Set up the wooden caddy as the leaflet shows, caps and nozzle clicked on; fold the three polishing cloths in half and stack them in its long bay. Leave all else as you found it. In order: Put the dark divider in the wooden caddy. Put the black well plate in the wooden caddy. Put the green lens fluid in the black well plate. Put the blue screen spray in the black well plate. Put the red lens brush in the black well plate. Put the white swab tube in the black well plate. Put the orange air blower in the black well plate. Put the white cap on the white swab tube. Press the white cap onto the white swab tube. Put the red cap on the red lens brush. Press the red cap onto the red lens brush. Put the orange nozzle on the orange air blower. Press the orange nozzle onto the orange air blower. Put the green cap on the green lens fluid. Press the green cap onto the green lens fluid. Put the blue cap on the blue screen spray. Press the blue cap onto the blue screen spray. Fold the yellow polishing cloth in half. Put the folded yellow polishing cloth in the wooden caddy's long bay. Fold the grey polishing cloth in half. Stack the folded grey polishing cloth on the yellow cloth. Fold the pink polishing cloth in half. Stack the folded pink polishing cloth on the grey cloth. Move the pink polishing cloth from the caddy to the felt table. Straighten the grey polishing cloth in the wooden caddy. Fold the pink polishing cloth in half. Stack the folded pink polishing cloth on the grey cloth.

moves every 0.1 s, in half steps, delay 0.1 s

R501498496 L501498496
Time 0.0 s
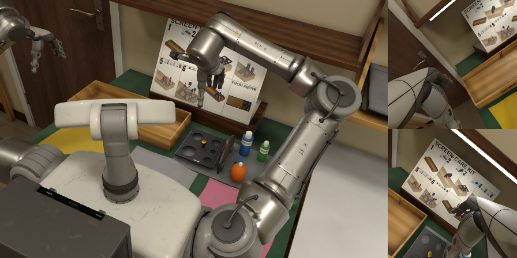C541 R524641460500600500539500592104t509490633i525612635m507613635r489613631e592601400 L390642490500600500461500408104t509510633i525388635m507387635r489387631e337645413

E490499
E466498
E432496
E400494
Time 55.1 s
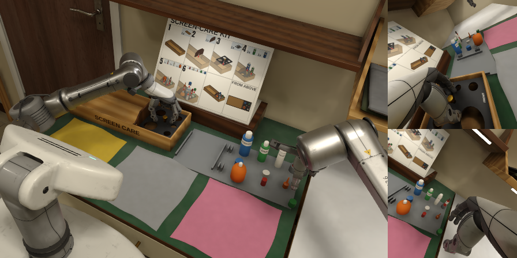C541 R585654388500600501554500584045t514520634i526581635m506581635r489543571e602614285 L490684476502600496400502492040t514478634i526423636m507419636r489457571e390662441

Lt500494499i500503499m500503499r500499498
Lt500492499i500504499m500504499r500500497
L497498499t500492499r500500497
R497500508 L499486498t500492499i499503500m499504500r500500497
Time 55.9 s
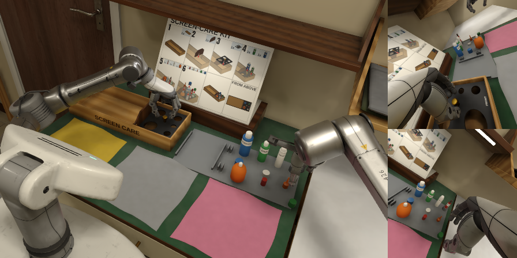C541 R585655394500600500552500585045t514520634i526581635m506581635r489543571e604616292 L490675476502600496400502492034t514474634i525424635m507424635r489457571e391657442

R493506547500494500500 L483432501
R491506548 L466444502
R491504548501496497500 L452456505500498500500
R491504548501496497500 L435472508
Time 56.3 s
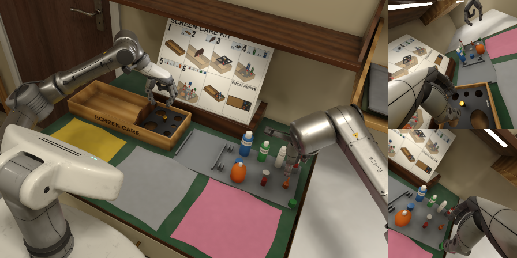C541 R583656404500600500549500587045t514520634i526581635m506581635r489543571e605618303 L484663477502600496400502492035t514475634i525424635m507424635r489457571e388650442

R491506548502494499500 L425480510
R492506550 L421486510501500502500
R491506548500496500500 L420486508503498501500e442488485
R493506547500496500500 L418486509
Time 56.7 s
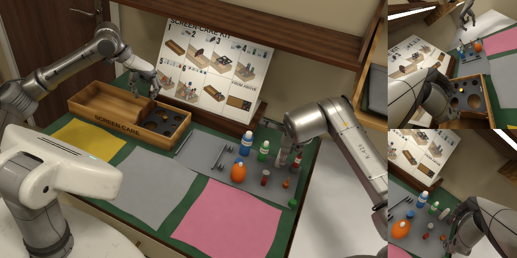C541 R582658415500600500546501589045t514520634i526581635m506581635r489543571e605620313 L468660480502600497400501491035t514475634i525424635m507424635r489457571e376648440

R493506547502494499500 L418486509
R494506549502494499500 L419486511
R494506549502496499500 L419488511501498502500
R493504547502496499500 L421488510
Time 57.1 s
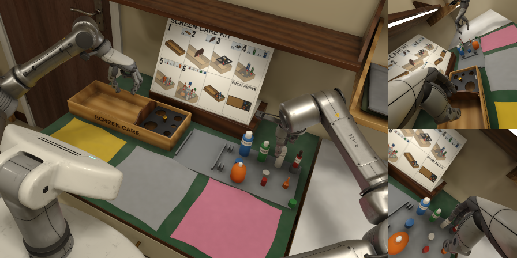C541 R581659426500600500543501590045t514520634i526581635m506581635r489543571e604623323 L451657482502600498401502490035t514475634i525424635m507424635r489457571e364647435

R491504548502496499500 L420486508501498502500
R492508550502494499500 L420486508
R494512549 L420488508
R496518544500496500500 L421486510501498502500
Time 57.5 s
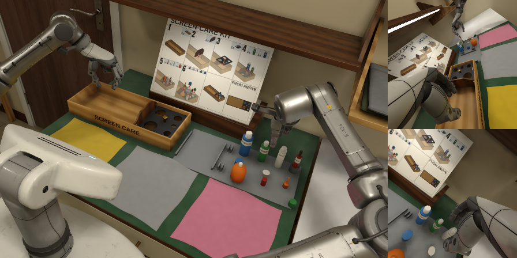C541 R580661436500600500540500592045t514520634i526581635m506581635r489543571e602625333 L435655484501600499401501489035t514475634i525424635m507424635r489457571e354645430

R497520537 L421486510
R497524528 L427486509
R497524521 L437490507
R498522514 L453492504501498502500
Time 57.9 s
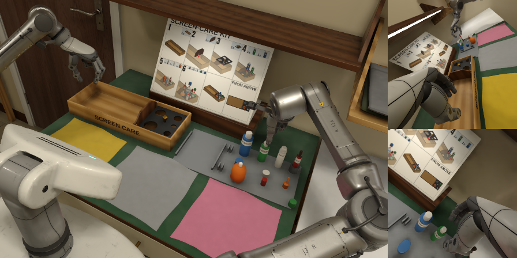C541 R579666443500600499539501592045t514520634i526581635m506581635r489543571e600628339 L419653487501600499401501488035t514475634i525424635m507424635r489457571e347642425

R500516509 L468492502
R500508504 L482494499
hold
hold
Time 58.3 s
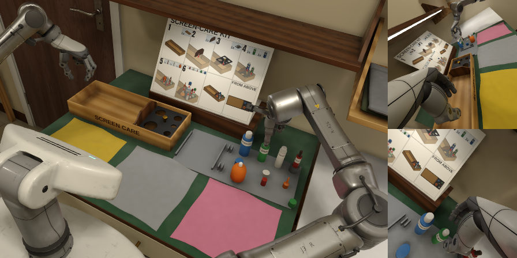C541 R579669445500600500539500592045t514520634i526581635m506581635r489543571e600629340 L415652487500600499401500487035t514475634i525424635m507424635r489457571e345642424

hold
hold
R501498497
R503498497 L503498497
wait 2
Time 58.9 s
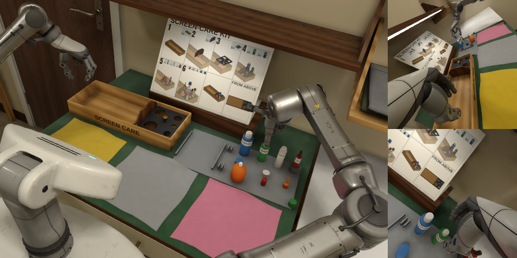C541 R579669445500600500539500592045t514520634i526581635m506581635r489543571e600629340 L415652487500600499401500487035t514475634i525424635m507424635r489457571e346642424

L501498497
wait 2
R501504497
R501510497
R501518497
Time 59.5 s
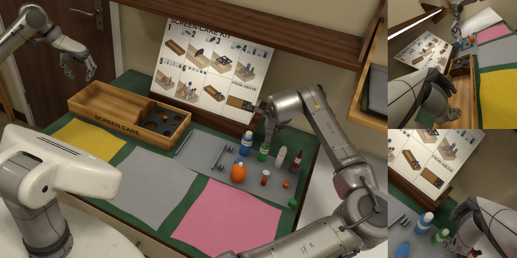C541 R579670445500600500539500592045t514520634i526581635m506581635r489543571e600630340 L415652487500600499401500487035t514475634i525424635m507424635r489457571e346642424

R501522497
R501526497
R499526498
R499526498
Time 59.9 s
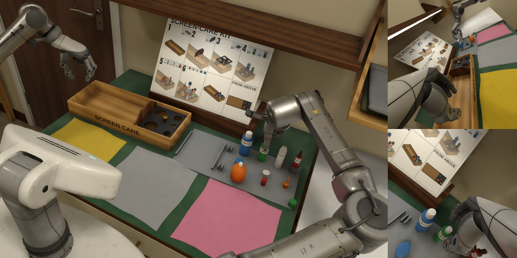C541 R579675445500600500539500592045t514520634i526581635m506581635r489543571e600631340 L415652487500600499401500487035t514475634i525424635m507424635r489457571e346642424

R501526497
R501520497
R501512497
R499504498501500497500
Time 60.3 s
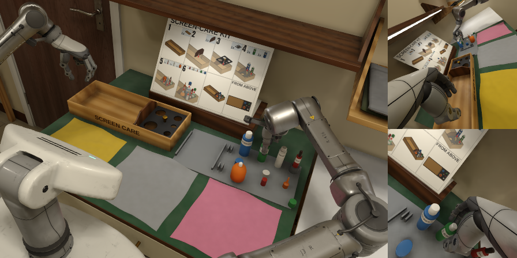C541 R579680445500600500539500592045t514520634i526581635m506581635r489543571e601634339 L415652487500600499401500487035t514475634i525424635m507424635r489457571e346642424

hold
R499498498500500500500
hold
R501498497
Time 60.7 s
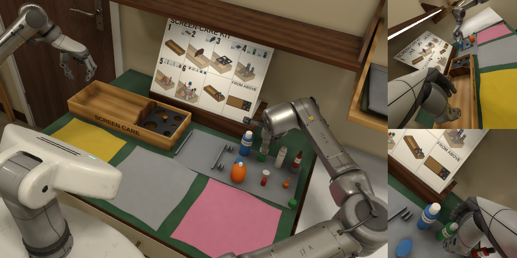C541 R579680445500600500539500592045t514520634i526581635m506581635r489543571e601634340 L415652487500600499401500487035t514475634i525424635m507424635r489457571e346642424

Rt500501500i500499500m500499500
Rt501505500i500495500m500496500
hold
Rt501504500i500495500m500496500
Rt501504500i500495500m500496500
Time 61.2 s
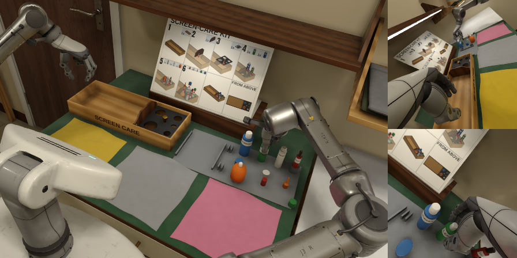C541 R579680445500600500539500592036t514524634i526576635m506577635r489543571e601634340 L415652487500600499401500487035t514475634i525424635m507424635r489457571e346642424

Ri500495500m500496500
Rt501503500i500495500m500496500
Rt501503500i500495500m500496500
Rt501503500i500495500m500496500
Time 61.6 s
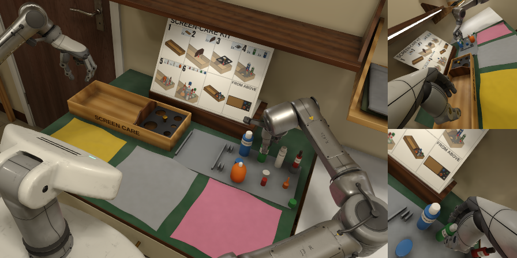C541 R579680445500600500539500592027t515528634i526571635m506572635r489543571e601634340 L415652487500600499401500487035t514475634i525424635m507424635r489457571e346642424

Rt501504500i500498500m500496500
Rt500499500i499500500m500496500
Rt500501500i500498500m501500500
Rt500506499i499495499m500498499r500500499
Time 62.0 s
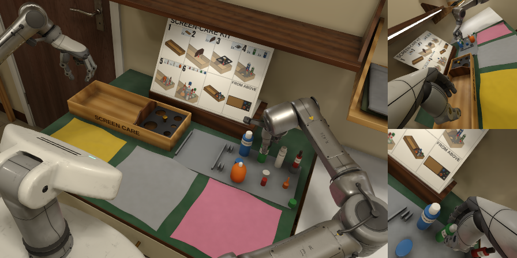C541 R579680445500600500539500592026t515527634i526570636m507569635r489543571e601634340 L415652487500600499401500487035t514475634i525424635m507424635r489457571e346642424

Rt501512497i499493498m500497498r500500497
Rt501514497i499493498m500495498
Rt501513497i499492498m500495498r500500497
Rt501513497r500500497
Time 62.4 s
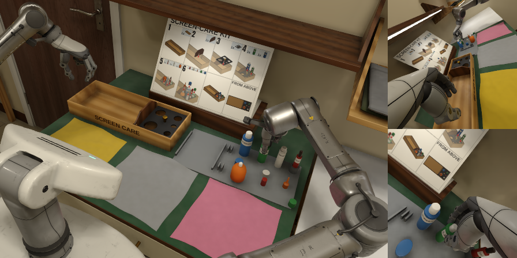C541 R579680445500600500539500592023t515530634i526569636m507569635r489543568e601634340 L415652487500600499401500487035t514475634i525424635m507424635r489457571e346642424

Rt501513497m500494498r500500497
Rt501513497r500500497
R499496498t501514496r500501497
R499484498t501514496r500501497
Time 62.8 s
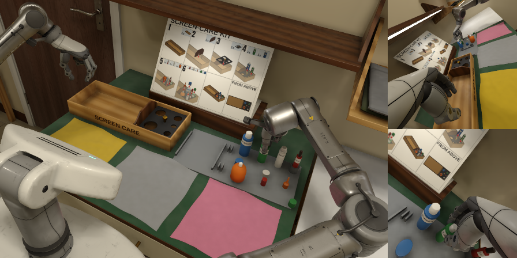C541 R579680445500600500539500592023t515530634i526568636m507569635r489544564e601634340 L415652487500600499401500487035t514475634i525424635m507424635r489457571e346642424

R501466497t501515496r500501497
R501446497t501514496i499491497
R498434496t501514496r500501498
R499426498t501514496
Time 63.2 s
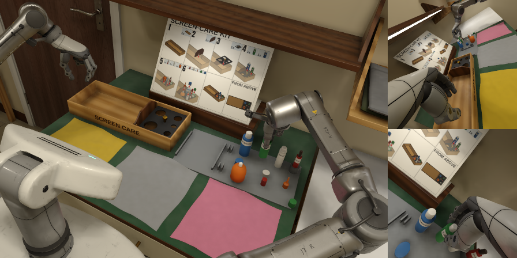C541 R579670445500600500539500592023t515530634i526568636m507569635r489545561e600630340 L415652487500600499401500487035t514475634i525424635m507424635r489457571e346642424

R501422497t501515497i498492498r500502499
R499420498t501515497m499494498
R496424500t501515497
R481440506t501514496
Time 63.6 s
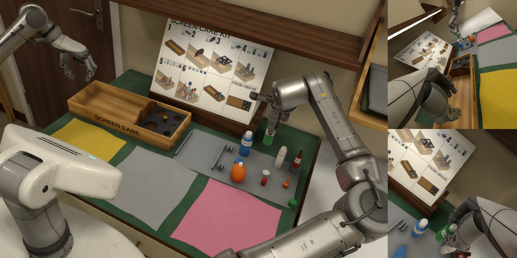C541 R579655445500600500539500592023t515530634i526569636m506569635r489547560e598623341 L415652487500600499401500487035t514475634i525424635m507424635r489457571e346642424

R465460516t501514496
R447482524t501514496i499491497
R435496530t501514496
R429502532t501514496
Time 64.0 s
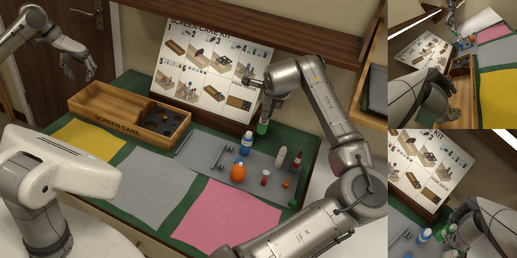C541 R569650450500600500539500592023t515530634i526568636m506569635r489547560e593620349 L415652487500600499401500487035t514475634i525424635m507424635r489457571e346642424

R427504533t501514496
R429502532t501514496
R429502532t501515496
R429504532t501515496
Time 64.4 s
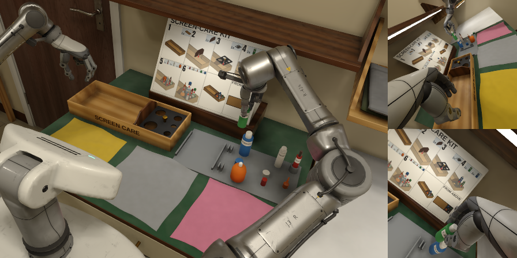C541 R554651458500600499539500592022t515530634i526568636m506569635r489547560e586619360 L415652487500600499401500487035t514475634i525424635m507424635r489457571e346642424

R429504532t501515496
R429504532t501515496
R429502532t501515496
R429504532t501515496
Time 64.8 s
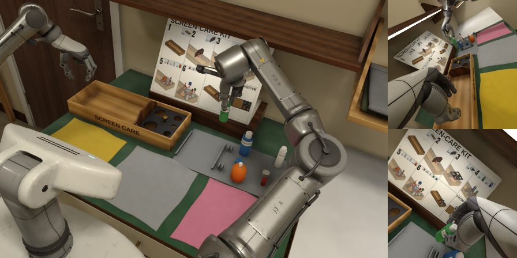C541 R539652465500600499539500592022t515530634i526568636m506569635r489547560e576618370 L415652487500600499401500487035t514475634i525424635m507424635r489457571e346642424

R429504532t501515496
R431502532t501515496
R431502532t501515496
R429502532t501515496
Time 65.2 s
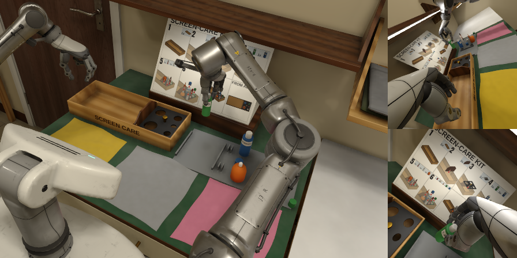C541 R524653473500600499539501592022t515530634i526568636m506569635r489547560e565617379 L415652487500600499401500487035t514475634i525424635m507424635r489457571e346642424

R429504532t501515496
R431504532t501515496
R435506530t501515496m500495498
R445518523t501515496
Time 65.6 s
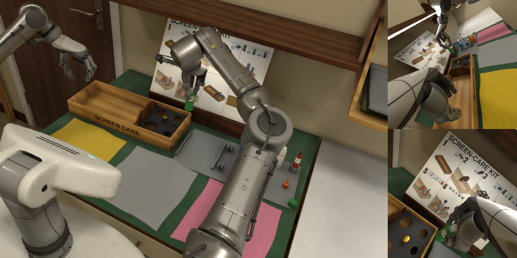C541 R511654479500600499539501592022t515530634i526568636m506569635r489547560e554616385 L415652487500600499401500487035t514475634i525424635m507424635r489457571e346641424

R459532516t501515496
R479546507t501514496
R494552501t501515496
R501546497t501515496
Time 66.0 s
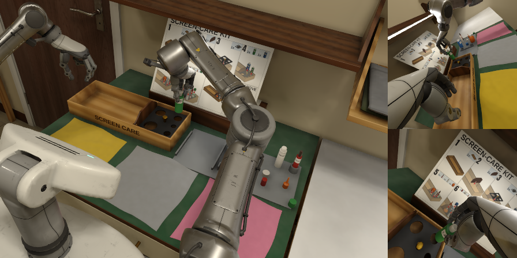C541 R503664483501600500539500592022t515530634i526568636m506569635r489547560e547621390 L415652487500600499401500487035t514475634i525424635m507424635r489457571e346641424

R501532497t501514496
R501514497t501514496
R501504497t501514496
Rt501515496
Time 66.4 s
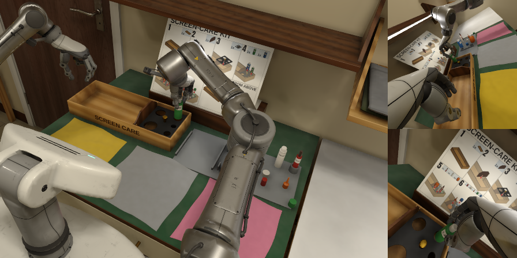C541 R503668483500600500539500592022t515530634i526568636m506569635r489547560e548623390 L415652487500600499401500487035t514475634i525424635m507424635r489457571e346641424

Rt501515496
Rt501514496
R501498497t501514496
R502500499t501514496
R502504499t501515496
R502506499t501515496
R502506499t501514496
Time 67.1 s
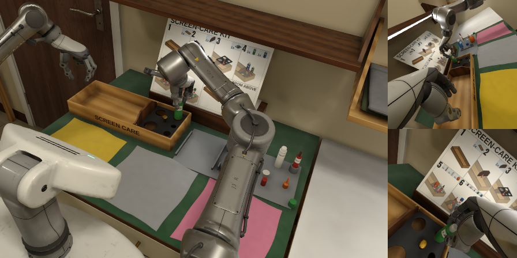C541 R503669483500600500539500592022t515530634i526568636m506569635r489547560e547624390 L415652487500600499401500487035t514475634i525424635m507424635r489457571e346642424

R502508499t501514496
R501508497t501514496
R500508496t501514496
R501504497t501514496
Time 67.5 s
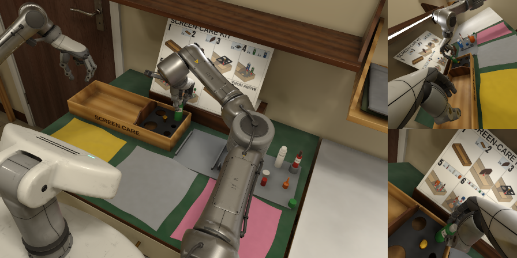C541 R503672484500600500539500592022t515530634i526568636m506569635r489547560e548625391 L415652487500600499401500487035t514475634i525424635m507424635r489457571e346641424

R501502497t501514496
Rt501514496
Rt501514496
Rt501514496
Rt501514496
Rt501514496
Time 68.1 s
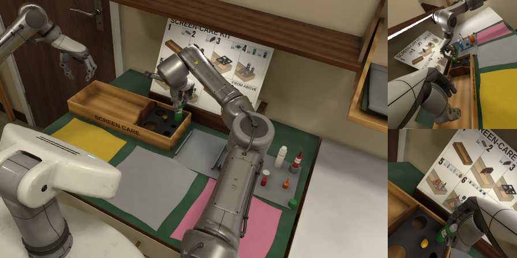C541 R503672484500600500539500592022t515530634i526568636m506569635r489547560e548625391 L415652487500600499401500487035t514475634i525424635m507424635r489457571e346641424

R501502497t501514496
R501506497t501514496
R501512497t501514497
R500514496t501514497
R500518496t501514496
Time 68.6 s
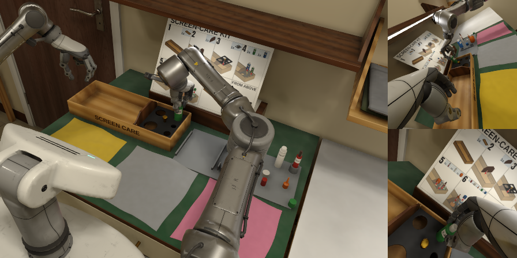C541 R503674484500600500539500592023t515530634i526568636m506569635r489547560e548627391 L415652487500600499401500487035t514475634i525424635m507424635r489457571e346641424

R503518497t501515496
R501518497t501515496
R501516497t501514496
R500512496t501514496
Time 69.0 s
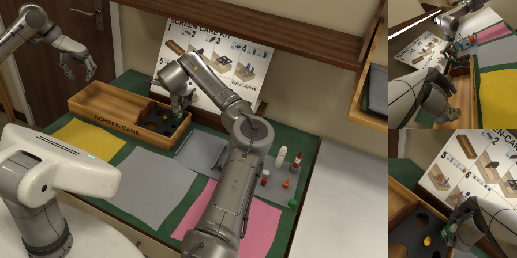C541 R503679484500600500539500592022t515530634i526568636m506569635r489547560e548629391 L415652487500600499401500487035t514475634i525424635m507424635r489457571e346641424

R500506496t501514496
R501502497t501514496
Rt501514496
Rt501514497
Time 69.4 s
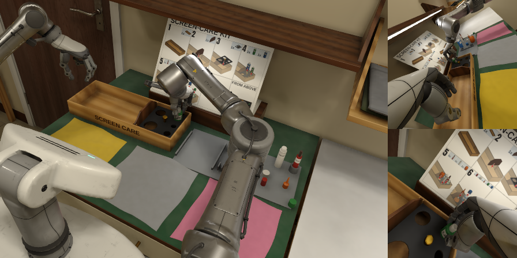C541 R503680484500600500539500592022t515530634i526568636m506568635r489547560e548629391 L415652487500600499401500487035t514475634i525424635m507424635r489457571e346641424

Rt501514497
Rt501512498i498493498m500496499
Rt500505499i499498499m500499499
Rt500500499i500501500m500501500
Rt500500499
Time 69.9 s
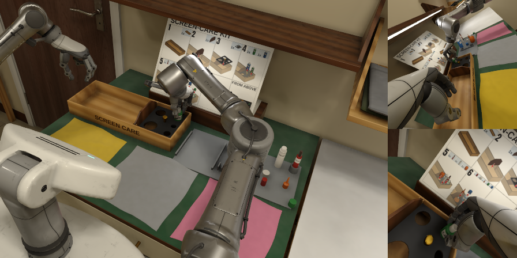C541 R503680483500600500539500592024t515529634i526569635m506569635r489547560e548629391 L415652487500600499401500487035t514475634i525424635m507424635r489457571e346642424

Rt500499500i500501500m500501500
Ri500501500m500501500
Rt500498500i500503500m500503500
Rt499495500i500507500m500506500r500499503
Ri500507500m500506500r500499505
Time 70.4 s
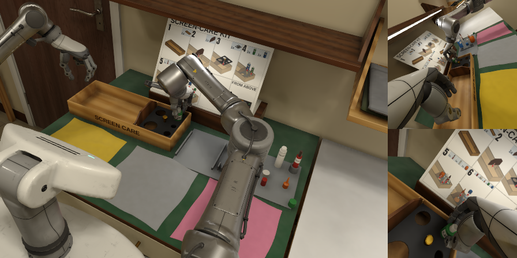C541 R503680484500600500539500592029t515526634i526571636m506572635r489547560e548629391 L415652487500600499401500487035t514475634i525424635m507424635r489457571e346642424

Rt500498500r500499506
Rt500501500r500499506
Rr500499505
Ri499500500r500498504
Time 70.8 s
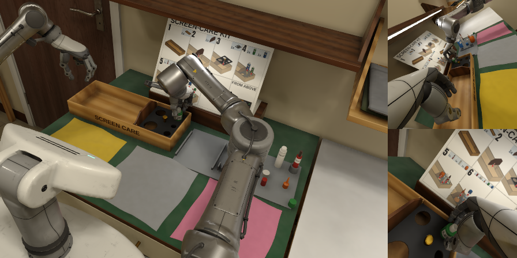C541 R503680484500600500539500592037t514524634i526577636m507577635r489545568e548629391 L415652487500600499401500487035t514475634i525424635m507424635r489457571e346641424

hold
hold
R501484497r500500501
R501468497
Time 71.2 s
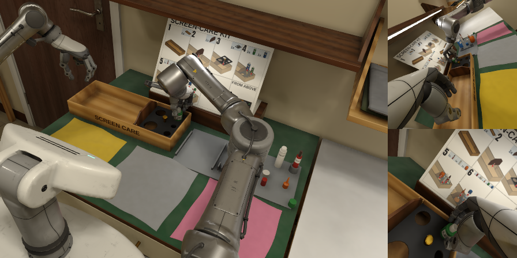C541 R503679484500600500539500592037t514524634i525578636m507577635r489543571e548629391 L415652487500600499401500487035t514475634i525424635m507424635r489457571e346642424

R500452496
R502444495
R506440495
R512444492t500498501i500502500m500503501
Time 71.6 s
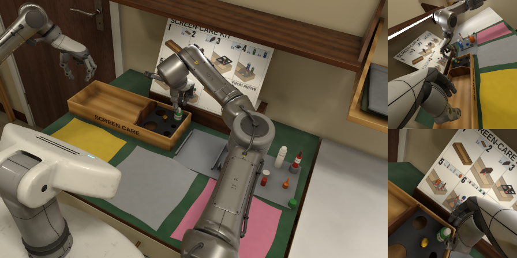C541 R504669483500600500539500592037t514524634i525578636m507577635r489544572e548623390 L415652487500600499401500487035t514475634i525424635m507424635r489457571e346641424

R526456484t499494500i500505500m500506500
R540472477t499491500i500509500m500509500
R553484471
R559494466
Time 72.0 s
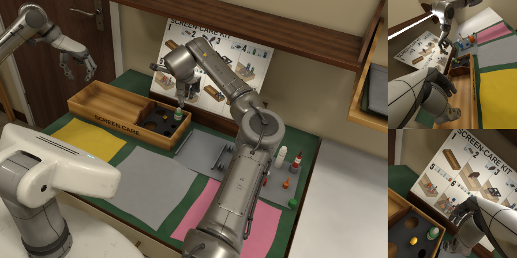C541 R511662479500600500539500592053t513516634i525585636m507585635r489544572e555620386 L415652487500600499401500487035t514475634i525424635m507424635r489457571e346642424

R561496465
R562496467500500500500e551514472
R562496467e548512471
R561496465 Le503498503
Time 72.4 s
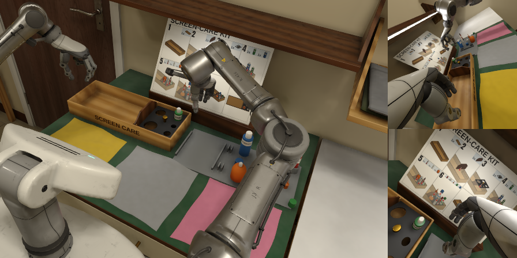C541 R524662473500600501539499592055t513515634i525587636m507586635r489544572e567621379 L415652487500600499401500487035t514475634i525424635m507424635r489457571e346642424

R561496465
R561496465
R562496467
R562494467
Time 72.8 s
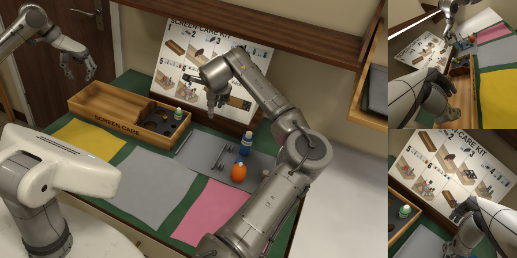C541 R537661466500600500539499592055t513515634i525587636m507586635r489544572e577621371 L415652487500600499401500487035t514475634i525424635m507424635r489457571e345641424

R562496467
R561496465
R559496466
R561496465
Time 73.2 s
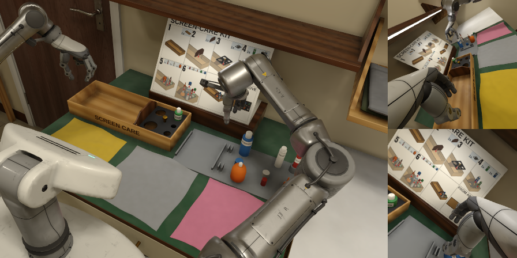C541 R549661459501600500539499592055t513515634i525587636m507586635r489544572e585621362 L415652487500600499401500487035t514475634i525424635m507424635r489457571e345641424

R562496467
R560498468
R551508472
R540522477
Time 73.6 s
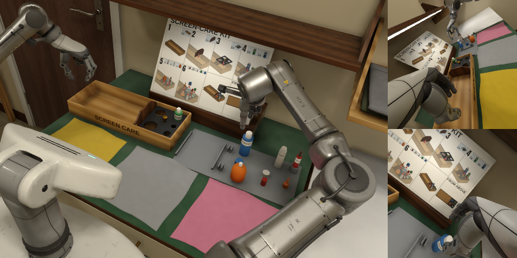C541 R561661453500600500539499592055t513515634i525587636m507586635r489544572e592622353 L415652487500600499401500487035t514475634i525424635m507424635r489457571e345641424

R524538485
R512552492
R505556496
R501552497
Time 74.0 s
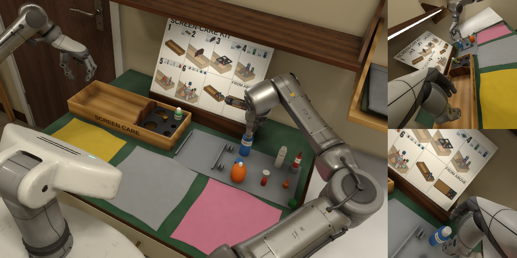C541 R565670452501600500539500592055t513515634i525587636m507586635r489544572e594626350 L415652487500600499401500487035t514475634i525424635m507424635r489457571e345641424

R501538497
R499526498
R499512498
hold
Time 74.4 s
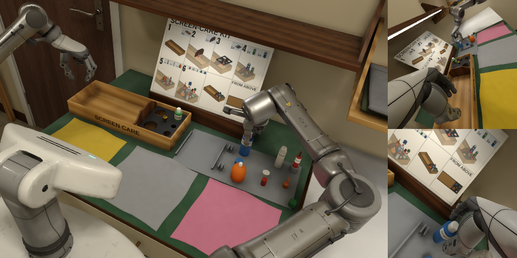C541 R565678452501600500539500592055t513515634i525587636m507586635r489544572e595630350 L415652487500600499401500487035t514475634i525424635m507424635r489457571e345641424

hold
Rt500503500i500498500m500499500
Rt501506500i500495500m500495500
hold
Rt501505500i500495500m500495500
Rt501504500i500495500m500495500
